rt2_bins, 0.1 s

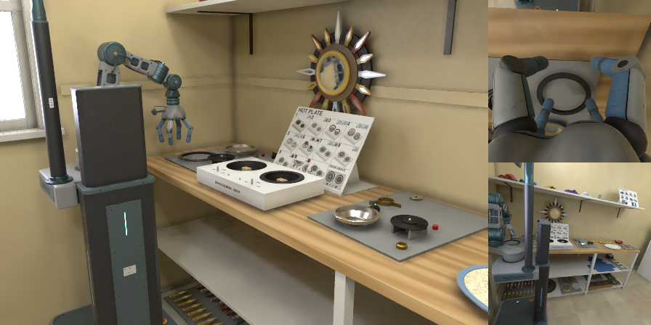R 188 -406 110, -1 1 -100, 73 -68 -1, 104, tips 0 -62 157, 61 0 157, 0 61 157, -61 0 158. Base. Camera -1619 477 505, 79 -56 -25, -58 -82 -2

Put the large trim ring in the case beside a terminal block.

0 125 111 124 128 128 128 89 128 128 128 128 128 128 128 128 128 128 128 128 128 128 128
